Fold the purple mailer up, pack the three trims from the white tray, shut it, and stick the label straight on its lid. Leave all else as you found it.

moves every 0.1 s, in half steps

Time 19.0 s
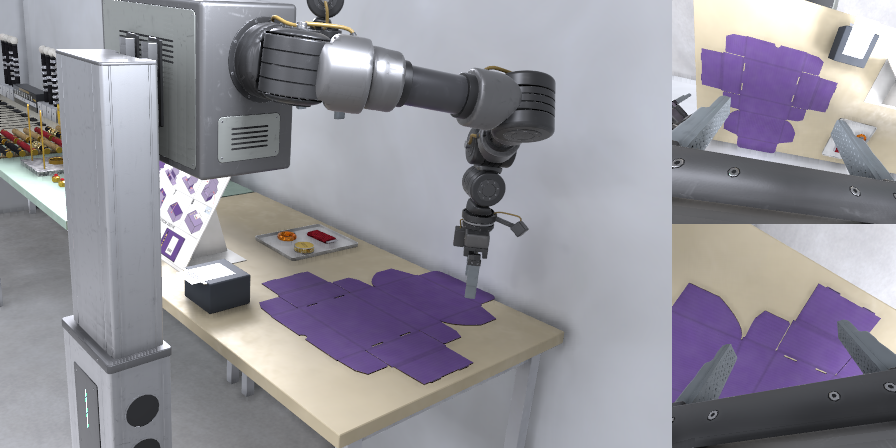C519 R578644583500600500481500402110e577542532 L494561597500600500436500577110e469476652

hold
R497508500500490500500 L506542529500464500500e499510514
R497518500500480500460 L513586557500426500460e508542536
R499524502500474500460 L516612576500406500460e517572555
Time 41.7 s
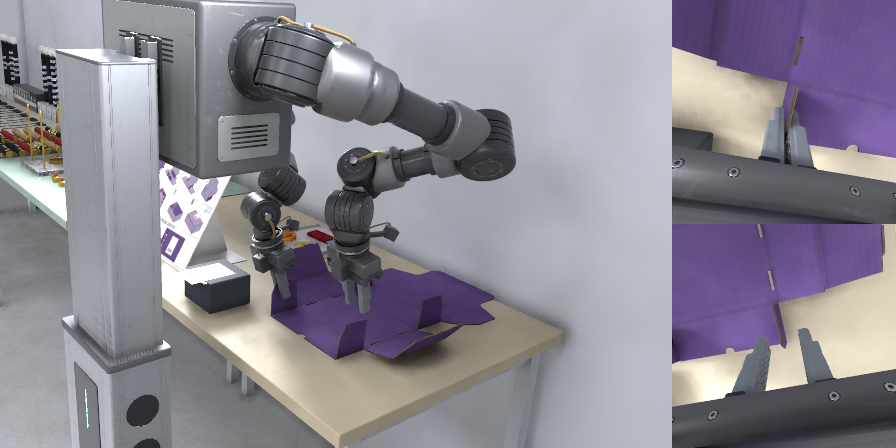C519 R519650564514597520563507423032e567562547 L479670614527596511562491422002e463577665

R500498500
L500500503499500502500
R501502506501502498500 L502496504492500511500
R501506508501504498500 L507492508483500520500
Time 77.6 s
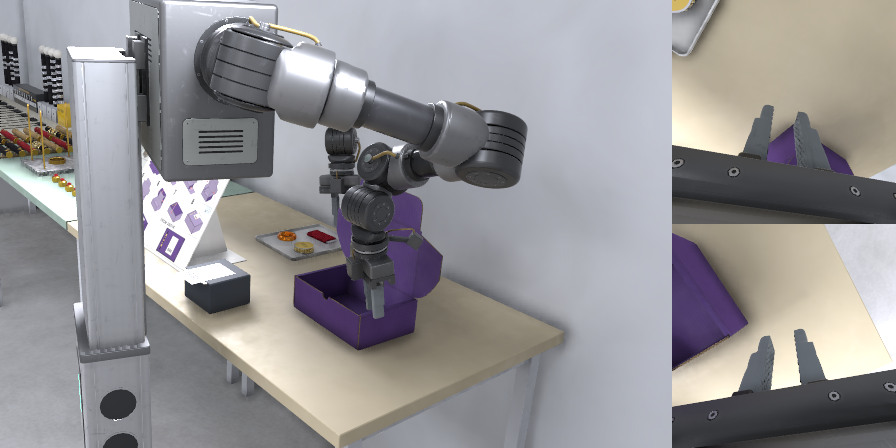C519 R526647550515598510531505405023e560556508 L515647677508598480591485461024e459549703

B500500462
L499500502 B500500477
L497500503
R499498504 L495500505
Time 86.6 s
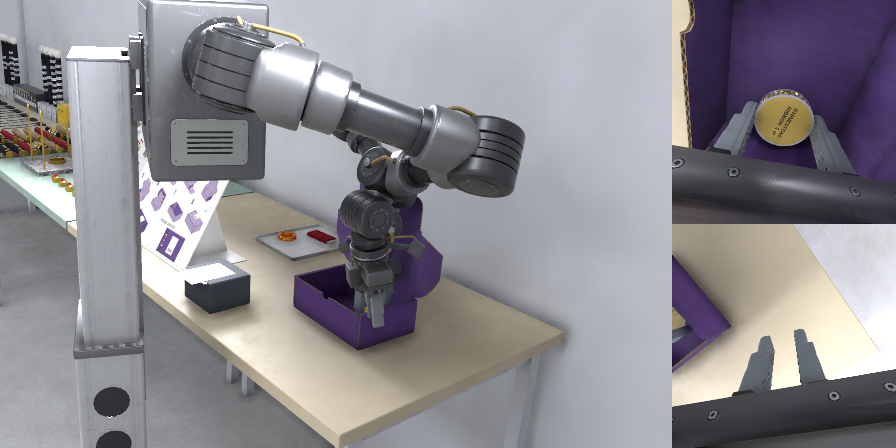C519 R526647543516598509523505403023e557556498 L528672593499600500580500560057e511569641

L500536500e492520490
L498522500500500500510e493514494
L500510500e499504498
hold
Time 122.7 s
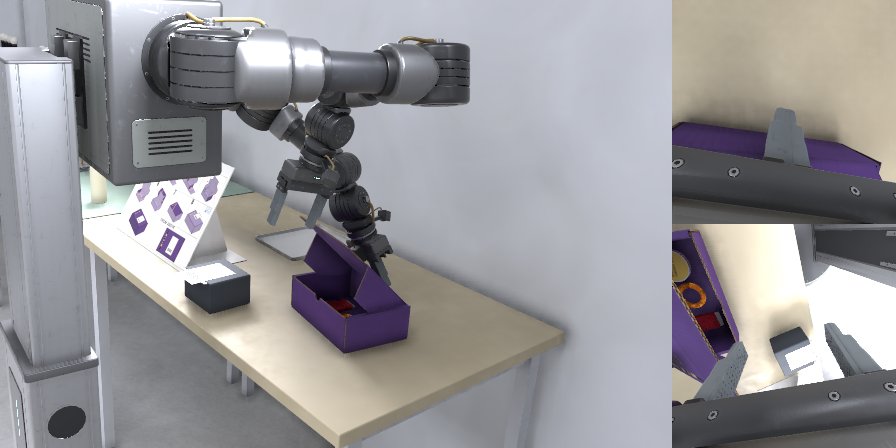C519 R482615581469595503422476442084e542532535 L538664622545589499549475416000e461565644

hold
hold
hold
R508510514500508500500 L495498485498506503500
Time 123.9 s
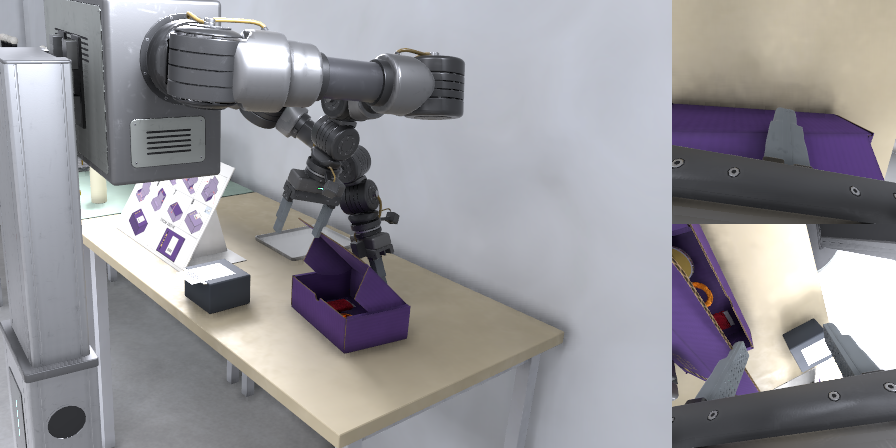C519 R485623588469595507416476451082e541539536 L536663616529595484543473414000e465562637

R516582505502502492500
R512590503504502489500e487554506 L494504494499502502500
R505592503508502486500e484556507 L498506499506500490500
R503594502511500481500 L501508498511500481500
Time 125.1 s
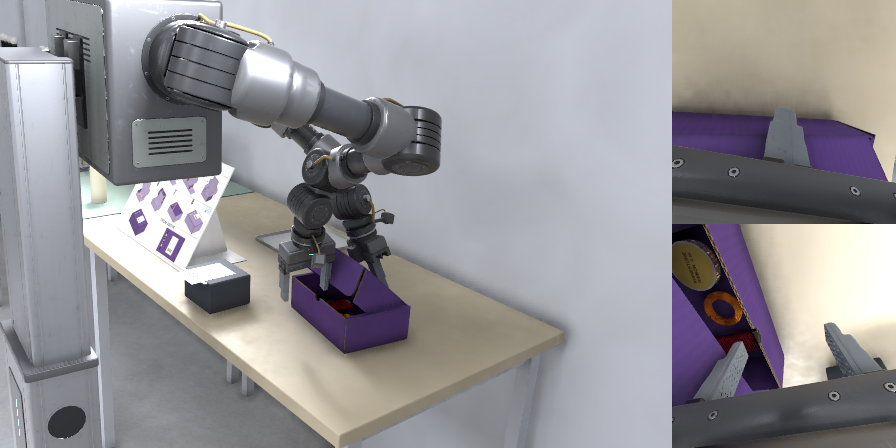C519 R489655590493598520413504451084e535559538 L536663616541591491540474412000e463563643

R440422465477500540500 L500506500503500495500
R450420471487500527500
R465422477492500518500
R490428489494500510500 L498504499501500498500
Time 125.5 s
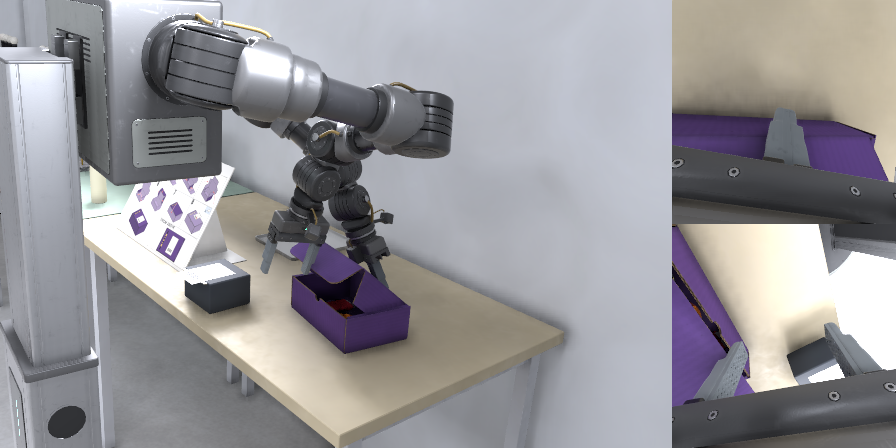C519 R480640584473596509414481452084e538552537 L536664616542590492539474412000e462563643

R509442501
R513466505498500503500
R505486503 L500504500
hold
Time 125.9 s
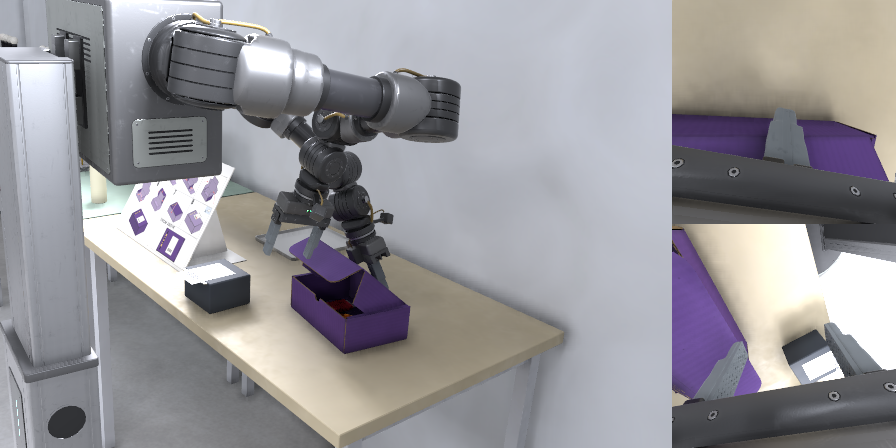C519 R481633584471595508415478452084e540546536 L536664616542590492539474412000e462563643

hold
R500500500
R486500492
R463498476e495502509
R473498482500498500500
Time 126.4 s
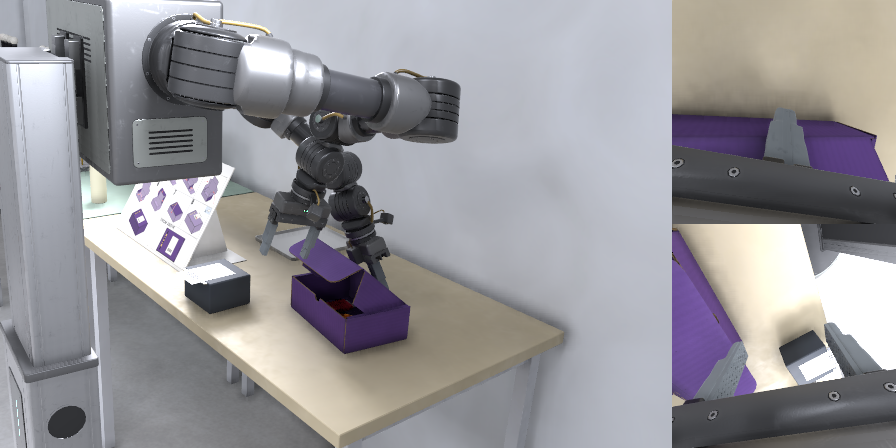C519 R478632582470595507415477452084e540547536 L536664616542590492539474412000e462563643

R518502508 L497502501
R552506530
R555506532 L499504502500498500500
R541512524502500497500
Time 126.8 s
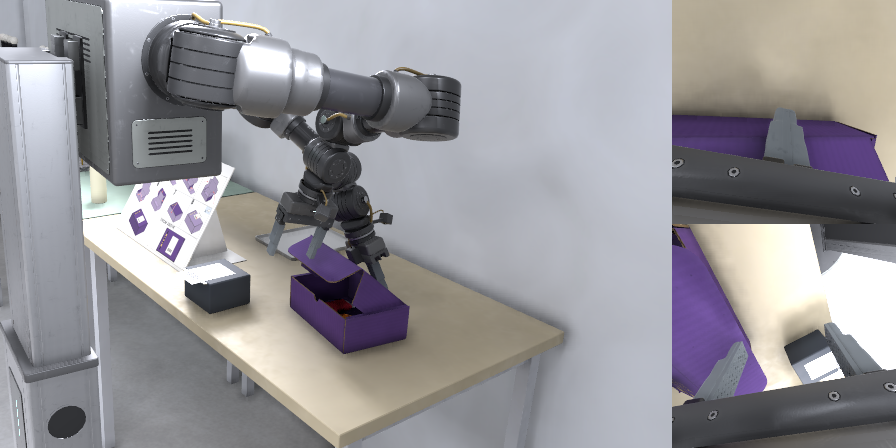C519 R484633585470595507416477452084e540546536 L536664616542590492539474412000e462563643

R528526516504500493500 L500502500
R517540510507500488500
R512548507510500483500
R514550508515500474500
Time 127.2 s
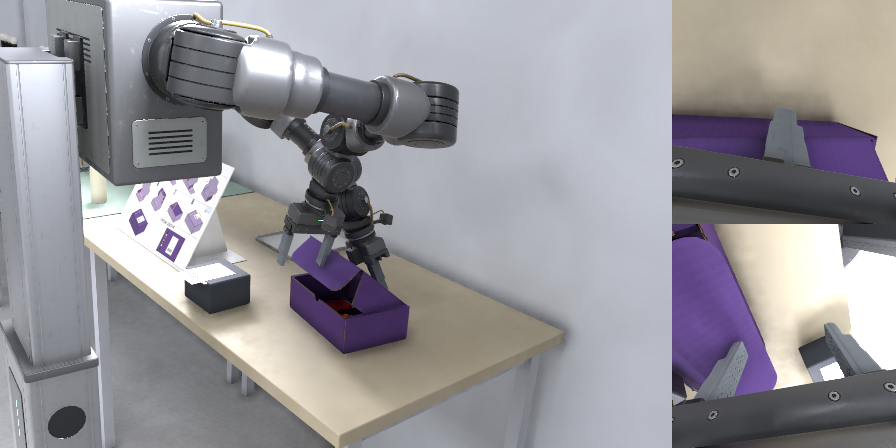C519 R488640588477597511414486451084e539549536 L536664616542590493540474412000e462563643

R516554509520500465500e484528516
R516556509521500459500e481532521
R514558508522500458500
R510554506521500464500
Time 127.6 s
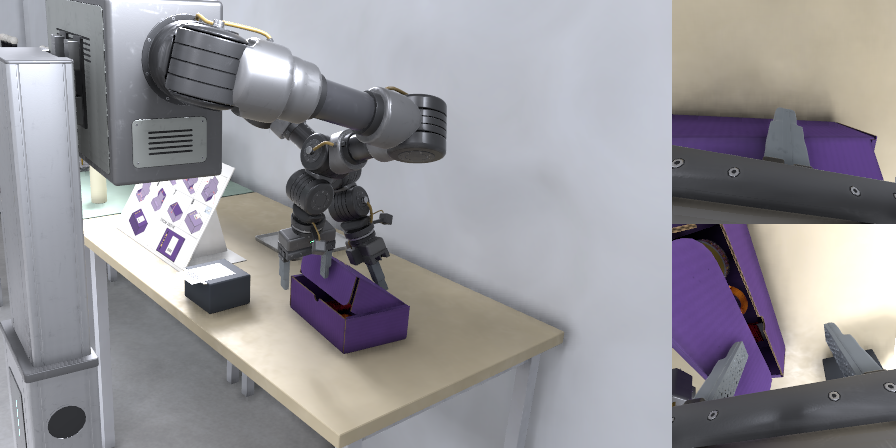C519 R491651590502597525414515450084e535556540 L536664616542590493540474412000e462563643

R505546503515500474500
R500542500509500484500
R495538497
R486526492
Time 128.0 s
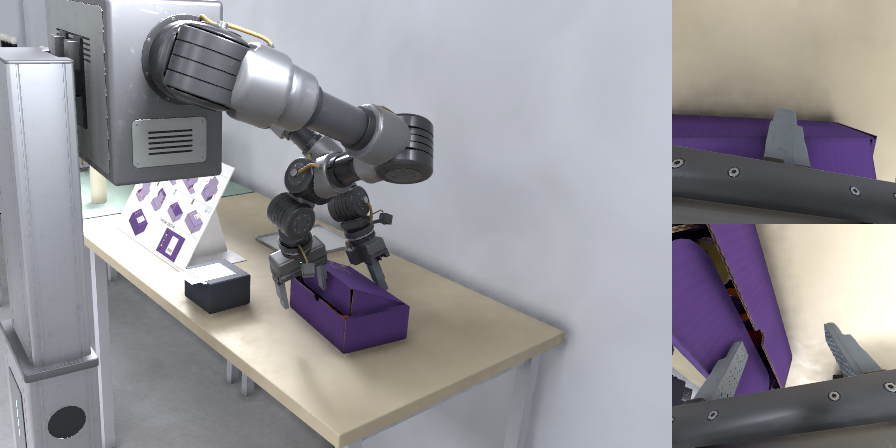C519 R491659590515593533418530452084e531565540 L536664616542590493540474412000e462563643

R476510486
R476482481
R488450481e504468516
R509430489e518444513
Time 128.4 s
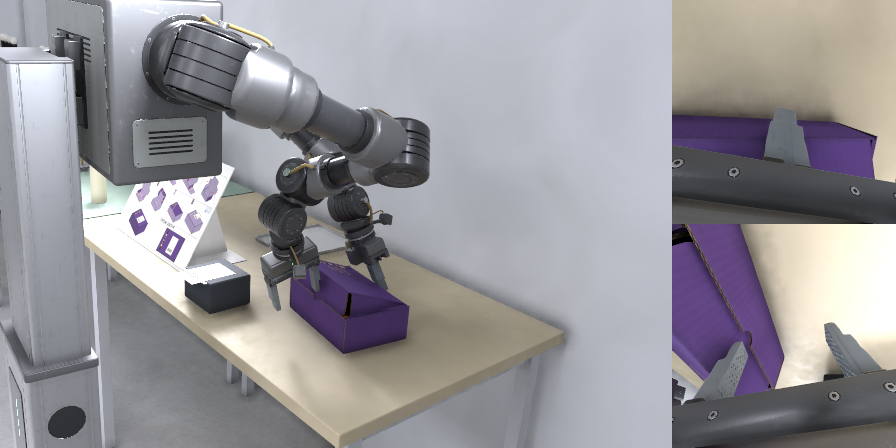C519 R487656586515593533417530452084e531565542 L536664616542590493540474412000e462563643

R534430501e527436497
R541450505e526448487
R526474503e515472490
hold
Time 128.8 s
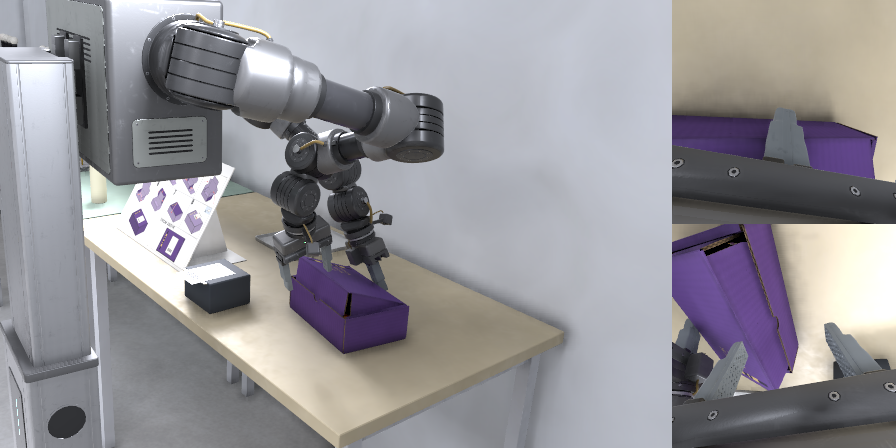C519 R493646587515593533417530452084e535555541 L536664616542590493540474412000e462563643

hold
hold
hold
R513520505
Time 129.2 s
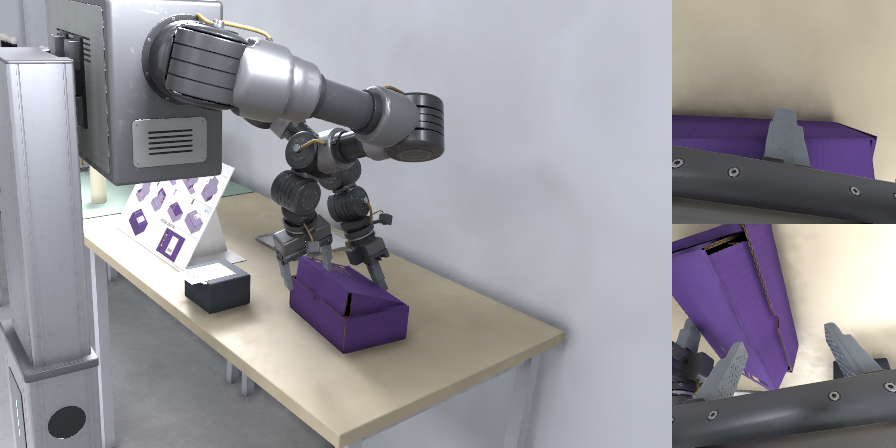C519 R493646587515593532417530452084e535555541 L536664616542590493540474412000e462563643

R522542510 L502498501
R518554506 L508488507
R503554499 L512474516
R497552498 L500452535500498504500
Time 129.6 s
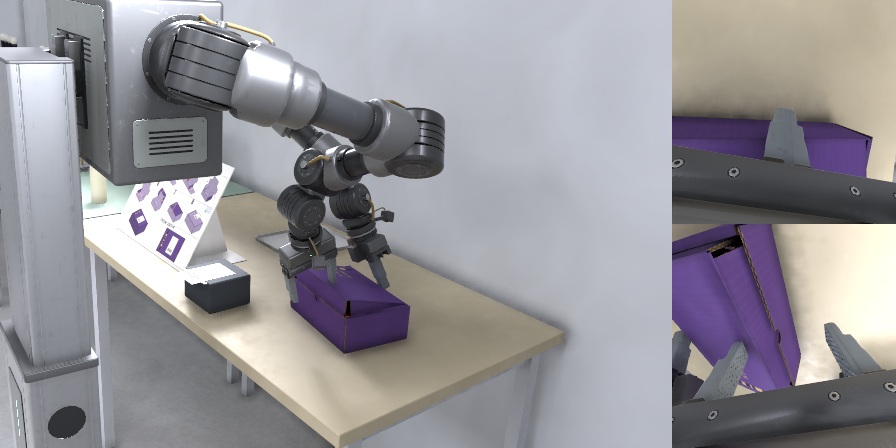C519 R496655588515593532417530452084e535562536 L537662617542590493540474412000e463561644

R497546498e492530490 L481436549501498510500
R498536499 L461428558502498513500
R498528499 L448438558502498513500
R500518500 L448452549500498512500
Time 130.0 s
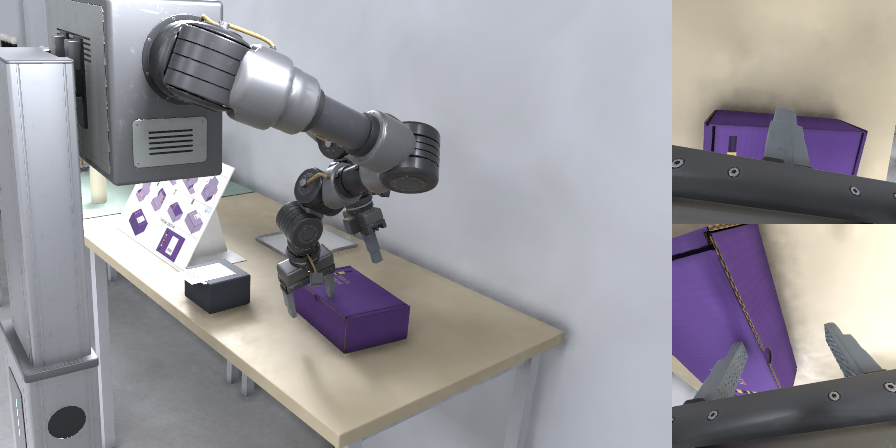C519 R495663588515593533417530452084e533567535 L531649628536593494543478412000e460550655

R500514500 L461466535499498509500
L477482519
L492496507501500503500
hold
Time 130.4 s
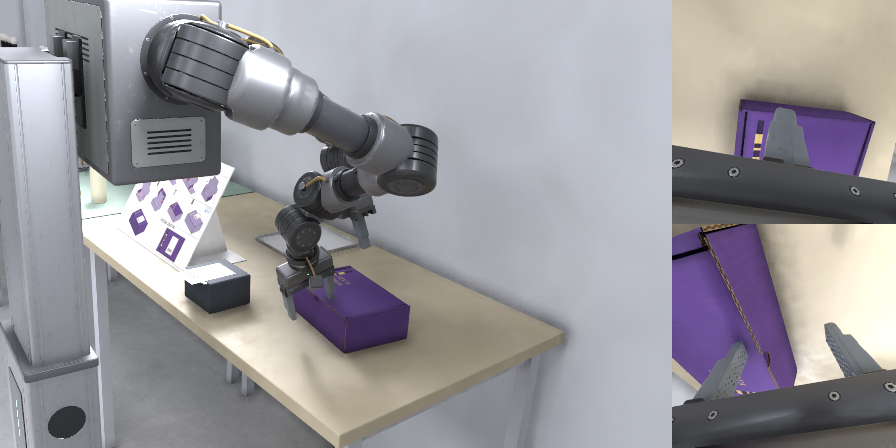C519 R496664588516593533418531452084e533568534 L525644632533594495544480413000e457545660

hold
R498508499
hold
L502500501
L503502502
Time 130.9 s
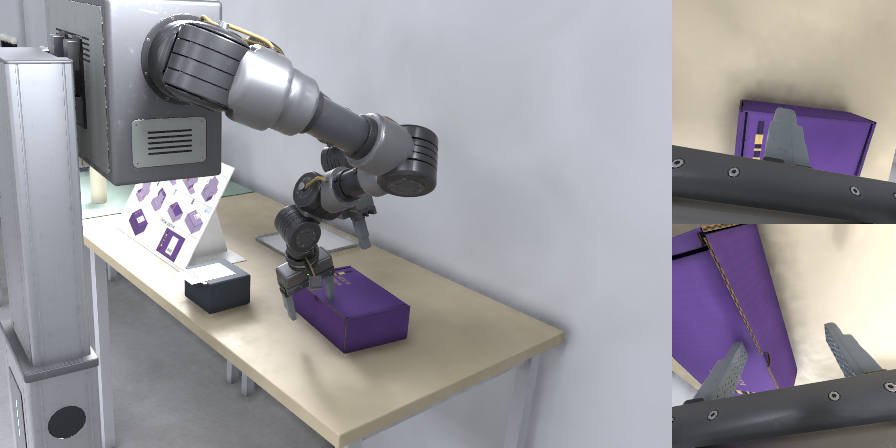C519 R496664588516593533418531452085e533568535 L525645632532595495544480413000e457545660

hold
hold
hold
R496464495 L448504493486486496500
R495428493e515450514 L394506487471472490500e406520593
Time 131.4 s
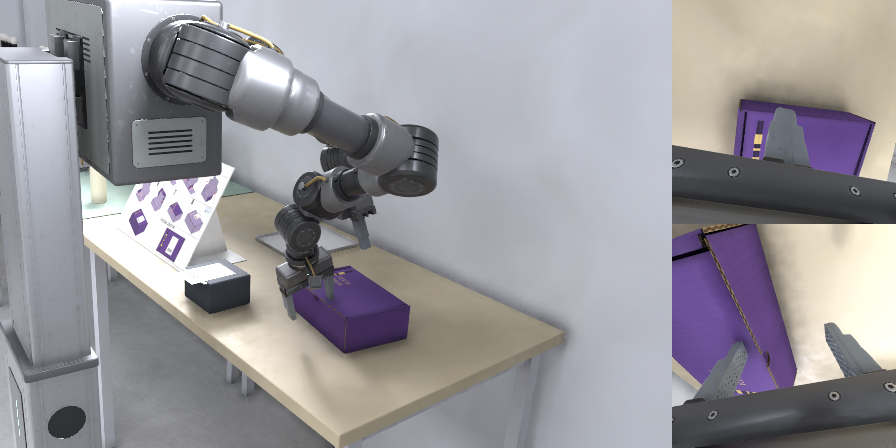C519 R495662587515593533418531452084e533567535 L523645632533594493547477414000e455546663

R497434498e515450514 L360508486463462488500
R493470500 L354506484461462487526
L356506481463462488500
L362506479462462489500
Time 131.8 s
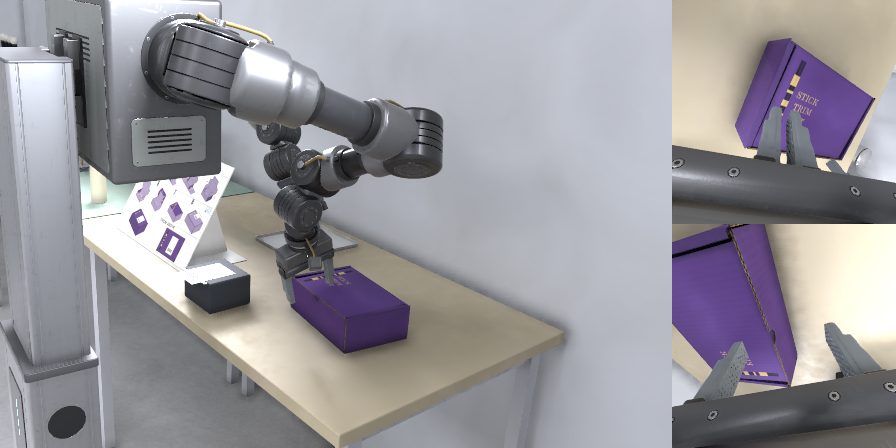C519 R494654587515593532417530452084e535561537 L495646629545587481563454437015e428554683

L365506477462462489500e335554549
L362508479462462489500e325552534
L357508479463464488500e319550517
L356508481461464487500e318546498
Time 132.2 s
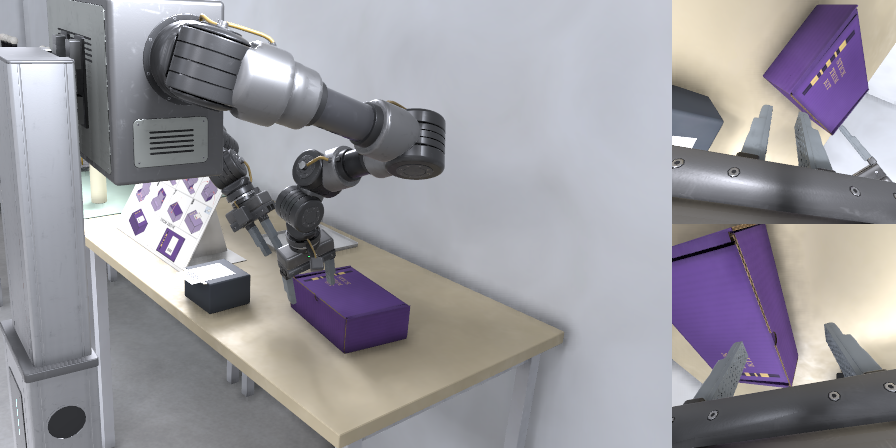C519 R495654587514593532417529452084e535561536 L468648624556578472571437469026e394564690

L358508482461462487500e323536485
L361508481463462488500e338526472
L362508482465462489500e356516465
L362508482464462486500e377512461
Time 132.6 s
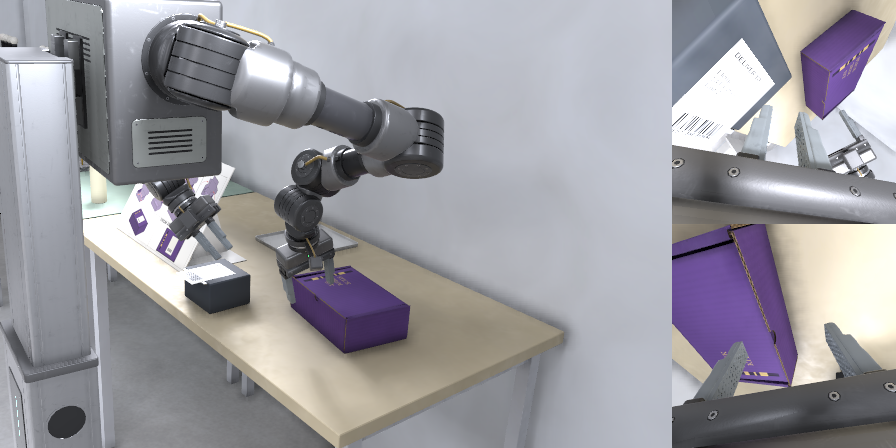C519 R495654587515593532417530452084e535561537 L441649621570566471570428505026e362569686

L358508482464462486500
L362508482466464487500
L384508485471470490500
L415504487477478491500
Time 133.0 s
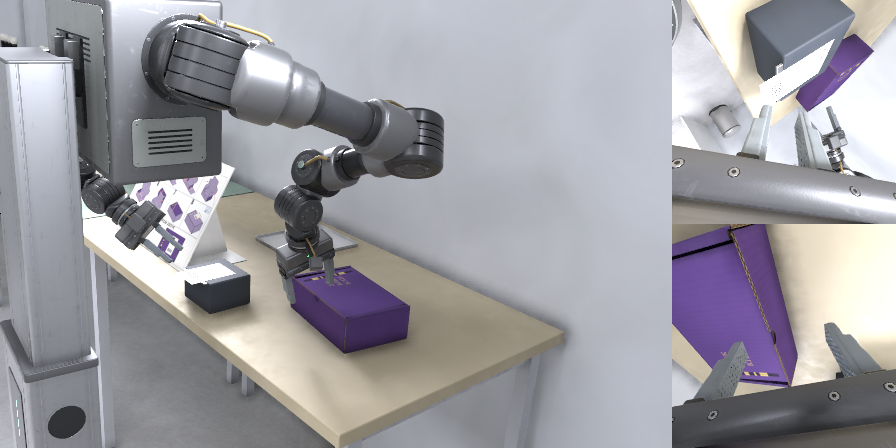C519 R495654587515593532417530452084e535561537 L414650618581553475559428538026e344571678

L456502493487488495500
L484502495
L499502497500498500500
hold
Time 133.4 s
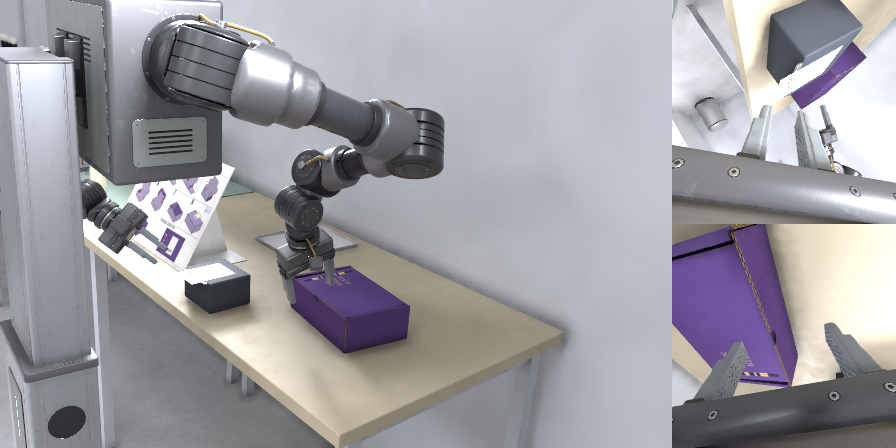C519 R495654587515593532417529452084e535561537 L409651617584550477555429545026e341572676

L500500500
L528514488
L576538465500502500500e552564486
L597550461500504500500e567576484
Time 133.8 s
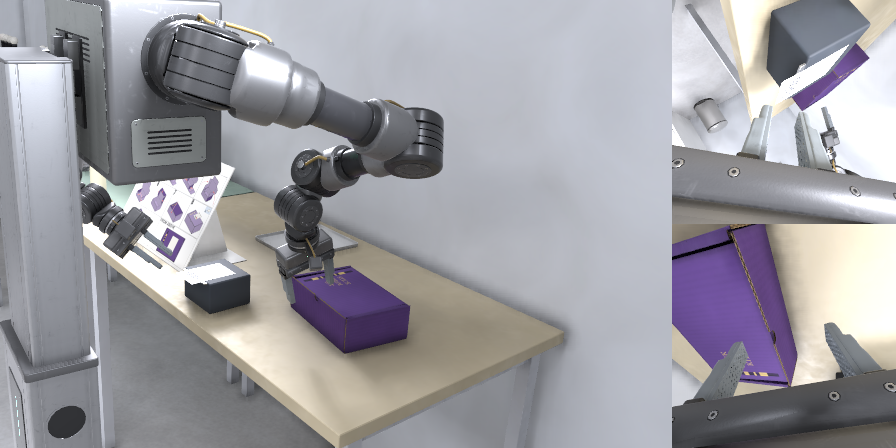C519 R494654587515593532417530452084e535561537 L415654614584550477555429545026e345578674

L573544487e552548491
L534524509e525514501
L514502513
L505484507
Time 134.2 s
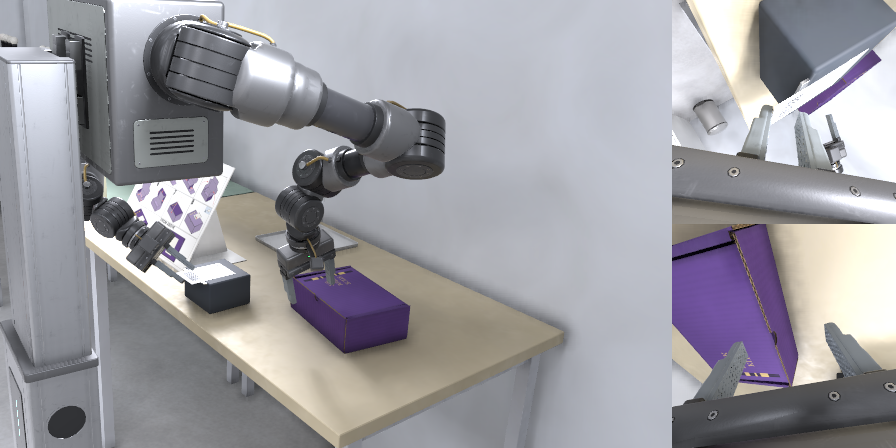C519 R495654587514593532417529452084e535561537 L425659613583550476555429544026e352584674

L506478506
L508482507500500500474
hold
hold
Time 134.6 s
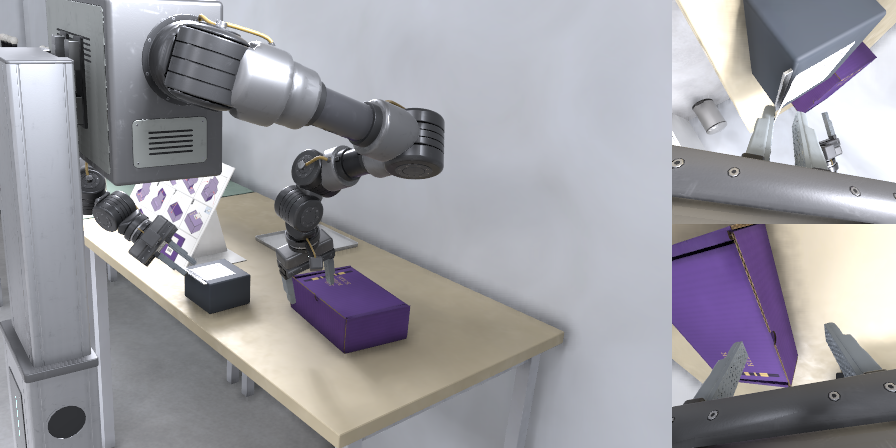C519 R495654587514593532417529452084e535561537 L426656614583550476556429544013e352581675

hold
hold
hold
L503486502
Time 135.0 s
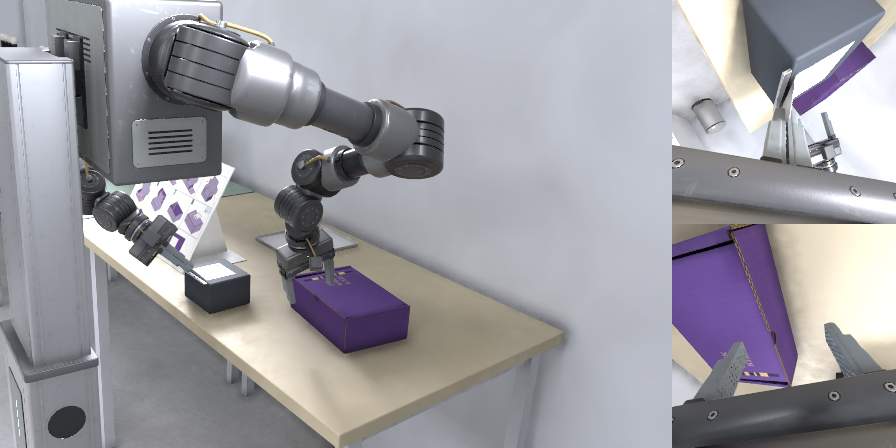C519 R495654587515593532417530452084e535561537 L426656614583550476555429544000e352582675

L509464508
L519446516
L526442522
L531446523
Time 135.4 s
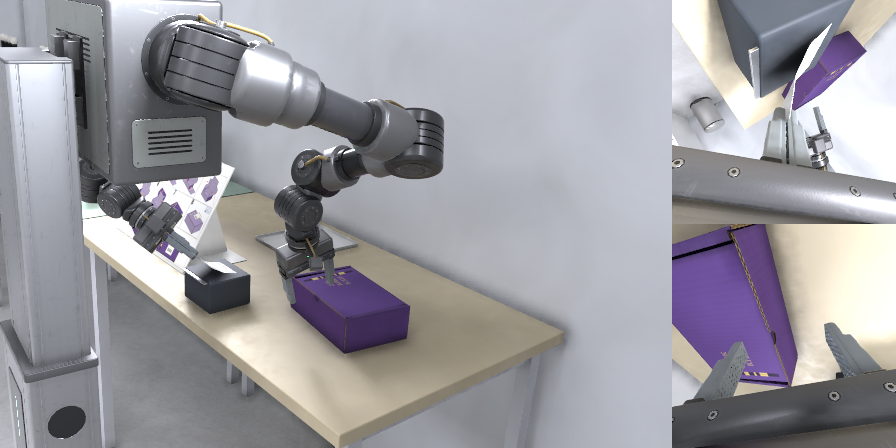C519 R495654587515593532417530452084e535561537 L429647616583550476556429544000e351576679

L531452523
L527448521
R500498500 L520434517
L513440510
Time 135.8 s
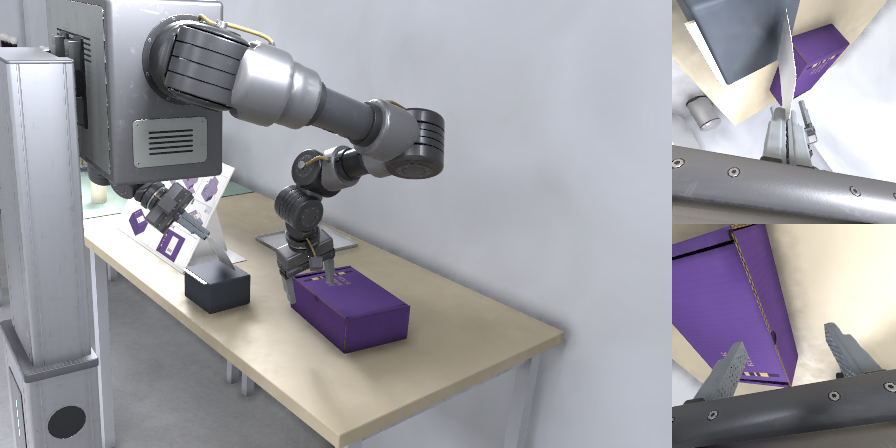C519 R495654587515593532417529452084e535561537 L434636621583550476556429544000e350568682

L504466505
hold
hold
hold
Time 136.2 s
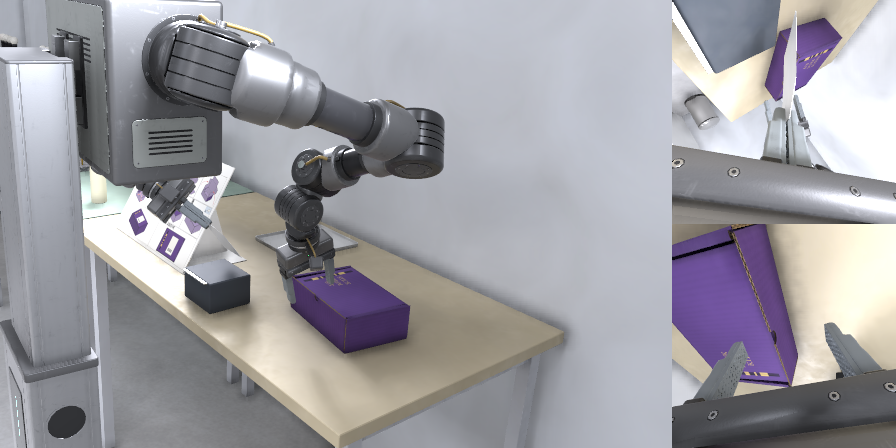C519 R495654587515593532417529452084e535561537 L435632621583550476556429544000e348565683

hold
hold
L499500497
hold
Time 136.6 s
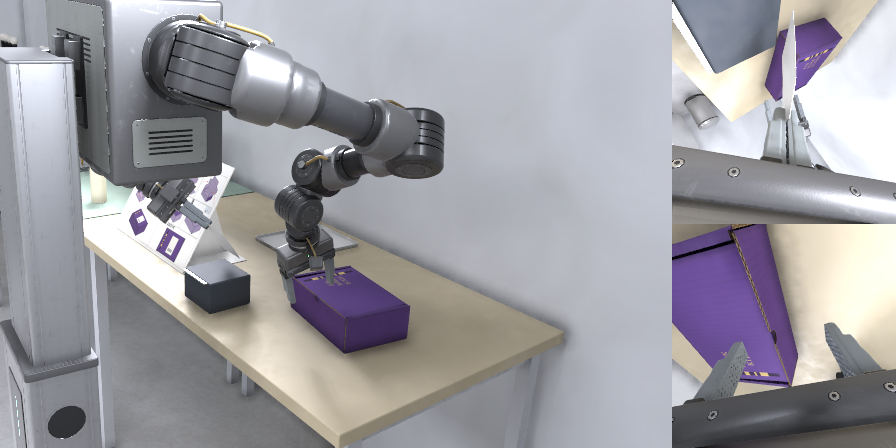C519 R495654587515593532417530452084e535561537 L435632621583550476555429544000e348565683

hold
hold
R530496492498480499500 L549500487500502500500e545526506
R559492486497462498460 L598500474500504500500e587548509
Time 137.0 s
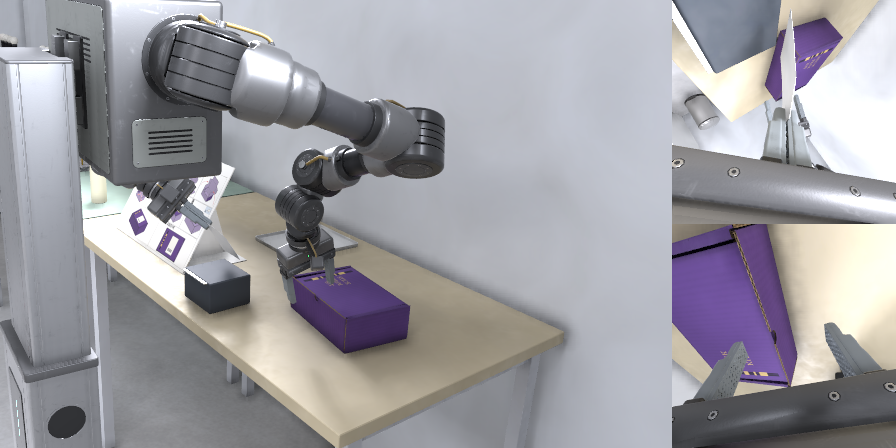C519 R496653586514594533420530448084e537560535 L437632620583550475556429544000e351567683

R582488483495450497460 L631498466500506500500
R586490480494448499460 L636500466502506501500
R581488480494450499460 L633500467500506500500
R576486482495450497460 L625500469500506500500
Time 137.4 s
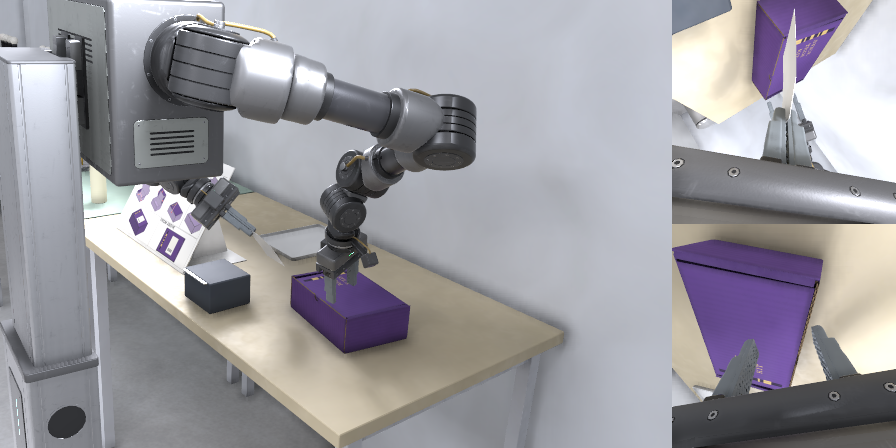C519 R513651583504595532442528423051e545551521 L464633613582550472557429541000e374577684

R573486482495450497460 L622498469500506500500e631512493
R577488483495448497463 L626498467500506500500e636502489
R579488484495450497500 L629500466502506501500
R580490482495450497500 L630502467502506501500
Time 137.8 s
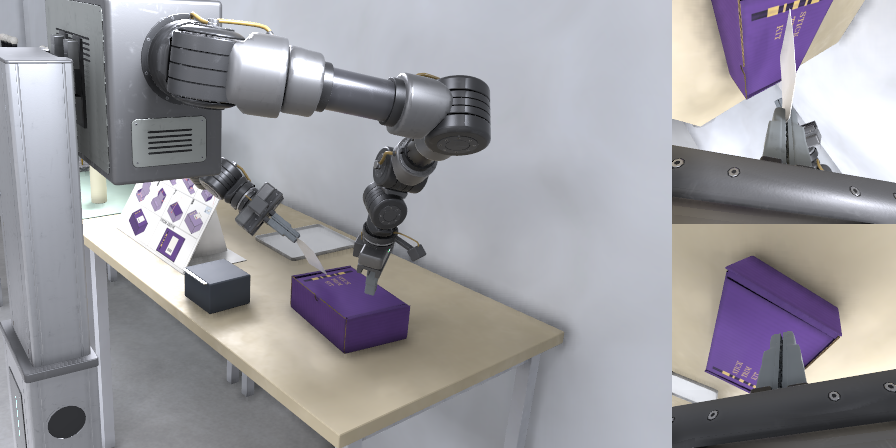C519 R528649579495596528473526407000e548544514 L489633607581550468559429539000e400579682

R578488481495450497500e506480485 L628500468500506500500
R575488483495450497500 L622498469500506500500
R559490486497460498500 L598500474499506502500
R546490492497470498500 L576498482
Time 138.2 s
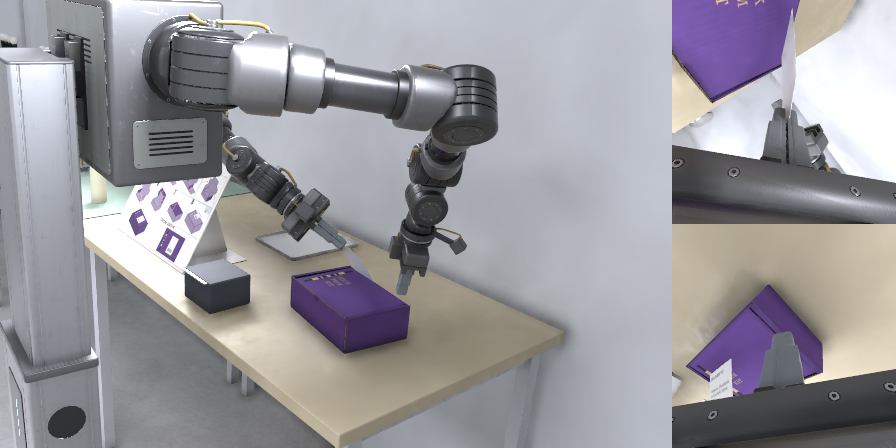C519 R542646576489597523504523403000e549540512 L513633601579550465560429536000e422577675

R525496494498484499500 L538500490e538490483
L512498495
hold
hold
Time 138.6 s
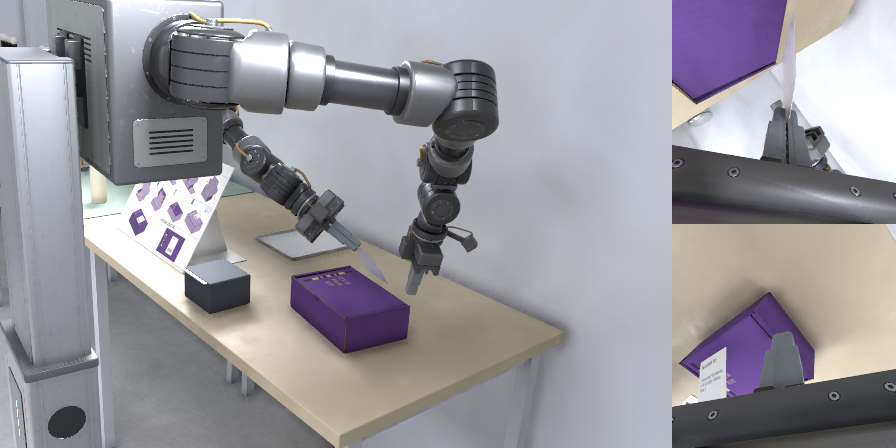C519 R545646575487597521511523403000e549538513 L518633600579550464561430536000e427576673

hold
hold
R492502509502488492500 L498516503
R482502522502476485500 L494530503
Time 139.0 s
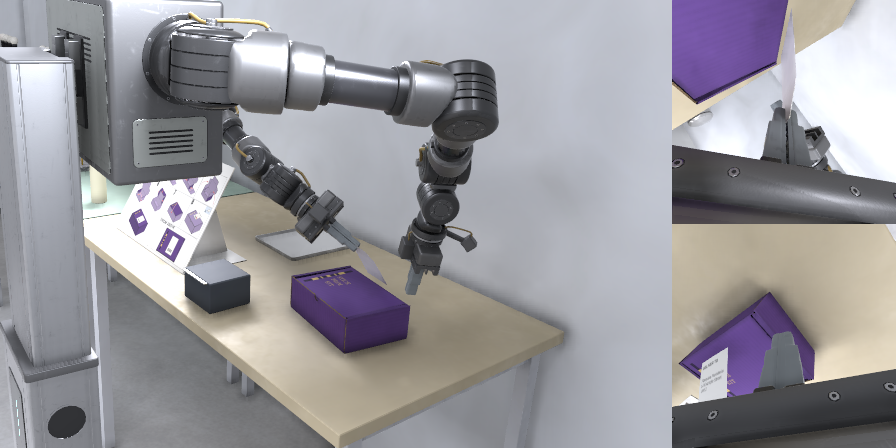C519 R545646576488597521514523404000e549538513 L518633600579550464561430536000e426576673

R473502535503470483500e492504537 L489536503
R468504546503470483500e489516538 L489528498
R461510556503470483500 L482532492
R457512563501472482500 L477538484
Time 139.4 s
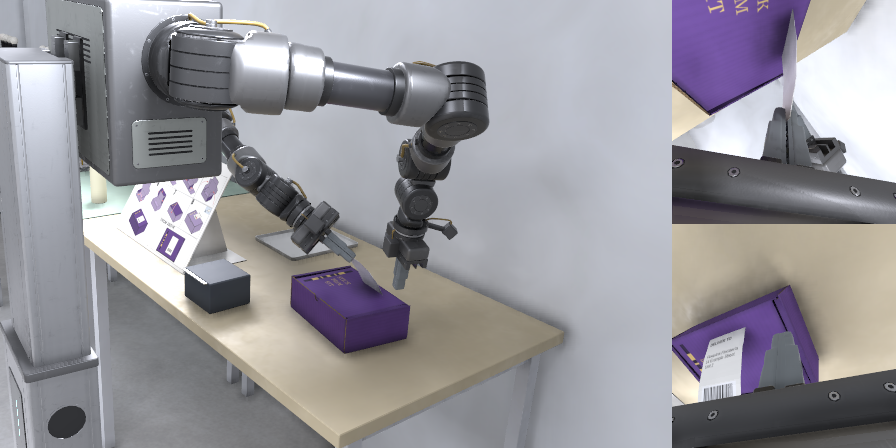C519 R539647584496598521536522409000e547540521 L516640599579550464561430536000e424581671

R454516566499478486500 L471548483
R454522566497484489500 L471552483
R457526565496488491500 L471556486e488532477
R459526562496490491500 L479556488
